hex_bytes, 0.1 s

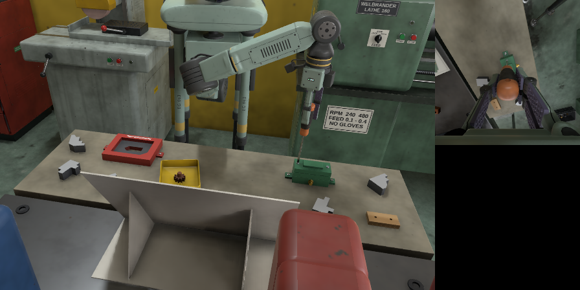R 274 469 910, 0 100 0, 48 0 88, 31. Base. Camera 1594, 2 54 84, 100 -3 0

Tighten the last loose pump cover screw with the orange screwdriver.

7F47F87FE800802A9BD16800800800
